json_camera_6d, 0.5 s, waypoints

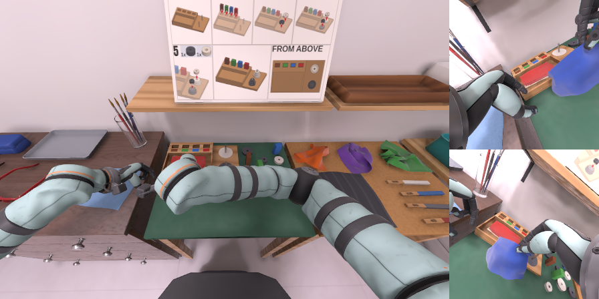R -116 75 450, -21 54 81, 2 -83 56, 0, tips 13 38 105, 13 49 106, 5 38 55. L -243 107 494, 37 61 69, 1 75 -66, 20, tips 13 -17 104, 13 -61 106, 5 -37 62. Base. Head 0 37. Camera 567, 0 -66 -75
{"right": {"position": [-0.116, 0.075, 0.450], "rotation": [-0.978, -0.135, -0.160, 0.024, -0.829, 0.558], "gripper": 0.000, "thumb": [0.013, 0.038, 0.105], "index": [0.013, 0.049, 0.106], "middle": [0.005, 0.038, 0.055]}, "left": {"position": [-0.243, 0.107, 0.494], "rotation": [0.927, -0.255, -0.275, 0.008, 0.747, -0.665], "gripper": 0.020, "thumb": [0.013, -0.017, 0.104], "index": [0.013, -0.061, 0.106], "middle": [0.005, -0.037, 0.062]}, "base": [0.000, 0.000, 0.000], "head": [-0.002, 0.650]}

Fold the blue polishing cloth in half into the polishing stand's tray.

{"right": {"position": [-0.081, 0.098, 0.451], "rotation": [-0.970, -0.154, -0.190, 0.013, -0.806, 0.592], "gripper": 0.000, "thumb": [0.013, 0.047, 0.102], "index": [0.014, 0.041, 0.103], "middle": [0.005, 0.038, 0.055]}, "left": {"position": [-0.217, 0.109, 0.494], "rotation": [0.927, -0.255, -0.275, 0.008, 0.747, -0.665], "gripper": 0.020, "thumb": [0.013, -0.017, 0.104], "index": [0.013, -0.061, 0.106], "middle": [0.005, -0.036, 0.062]}, "base": [0.000, 0.000, 0.000], "head": [-0.002, 0.650]}
